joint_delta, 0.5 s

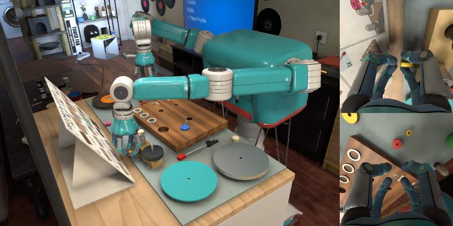R joints 106 66 -73 111 -69 94 72, 426 -202 133, 1 0 -100, -100 5 -1, 28, tips 0 -21 123, 20 0 123, 0 21 123, -21 0 123. L joints 105 10 -80 17 -88 88 -108, 661 88 38, 13 8 -99, -72 -67 -15, 13, tips 0 19 122, 7 0 117, 0 -7 117, -20 0 122. Torso joints 273. Base. Camera 883 797 584, -42 -76 -49, -86 52 -6

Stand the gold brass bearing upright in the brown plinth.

R499501500501500500499501t500500500i500500500m500500500r500500500 L500552498610494489564487t500488494i497500498m500503498r517500492 B500500500
